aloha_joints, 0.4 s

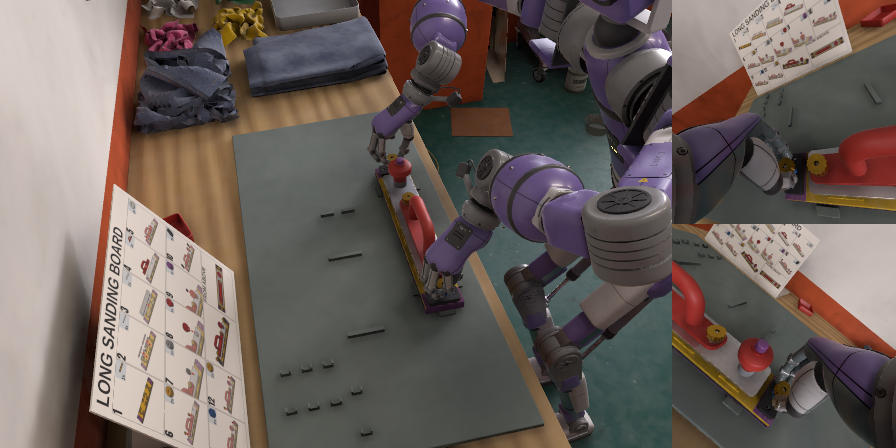R joints 123 68 -113 140 39 -65 78, 424 -185 63, -1 0 -100, 99 13 -1, 17, tips 15 32 124, 24 62 125, 7 65 125, -10 40 60. L joints 133 48 -124 137 47 -87 123, 430 179 64, 0 0 -100, -89 -45 0, 17, tips 17 -30 124, 23 -62 125, 6 -62 125, -10 -40 62. Torso joints 392. Base. Camera 696 855 915, -9 -71 -70, -98 19 -7
[2.327, 0.836, -2.157, 2.398, 0.812, -1.512, 2.152, 0.18, 0.017, -0.030, 0.124, 0.023, -0.062, 0.125, 0.006, -0.062, 0.125, -0.010, -0.040, 0.062, 2.145, 1.186, -1.964, 2.436, 0.684, -1.130, 1.370, 0.18, 0.015, 0.032, 0.124, 0.024, 0.062, 0.125, 0.007, 0.065, 0.125, -0.010, 0.040, 0.060, 0.392, 0.000, 0.000, 0.000]

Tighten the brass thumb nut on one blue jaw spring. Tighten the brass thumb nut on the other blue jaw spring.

[2.314, 1.172, -2.172, 2.373, 0.737, -0.891, 1.163, 0.02, 0.016, -0.050, 0.117, 0.022, -0.054, 0.122, 0.005, -0.051, 0.120, -0.010, -0.041, 0.058, 1.992, 0.865, -1.809, 2.360, 0.802, -1.794, 2.211, 0.02, 0.017, 0.052, 0.117, 0.022, 0.052, 0.122, 0.006, 0.055, 0.121, -0.010, 0.042, 0.056, 0.398, 0.000, 0.000, 0.000]
